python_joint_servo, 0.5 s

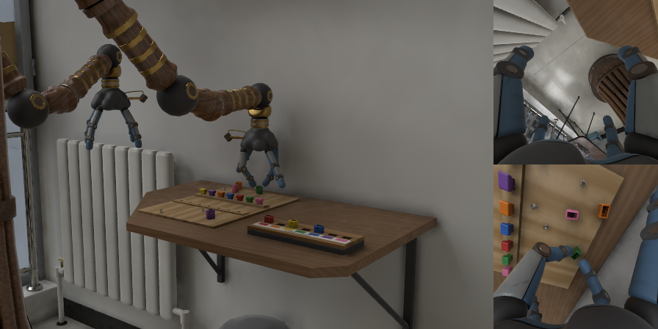R joints 27 35 -27 61 16 -93 31, 763 -386 49, 0 0 -100, 83 -56 -1, 23, tips 0 -22 179, 146 0 157, 0 21 179, -146 0 158. L joints -68 29 66 107 -29 -116 81, 592 85 175, 0 0 -100, 0 -100 0, 195, tips 0 110 179, 110 0 179, 0 -110 179, -110 0 179. Torso joints 519. Camera -939 -1260 432, 87 47 -17, 48 -88 0
right.servo_j([0.467, 0.615, -0.478, 1.069, 0.271, -1.627, 0.543])
right.gripper.move(0.023)
right.move_thumb(0.000, -0.022, 0.179)
right.move_index(0.146, 0.000, 0.157)
right.move_middle(0.000, 0.021, 0.179)
right.move_ring(-0.146, 0.000, 0.158)
left.servo_j([-1.184, 0.499, 1.157, 1.863, -0.508, -2.020, 1.409])
left.gripper.move(0.195)
left.move_thumb(0.000, 0.110, 0.179)
left.move_index(0.110, 0.000, 0.179)
left.move_middle(0.000, -0.110, 0.179)
left.move_ring(-0.110, 0.000, 0.179)
torso.move(0.519)

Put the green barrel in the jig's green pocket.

right.servo_j([0.464, 0.611, -0.481, 1.049, 0.265, -1.599, 0.535])
right.gripper.move(0.000)
right.move_thumb(0.000, -0.012, 0.179)
right.move_index(0.146, 0.000, 0.158)
right.move_middle(0.000, 0.012, 0.179)
right.move_ring(-0.147, 0.000, 0.157)
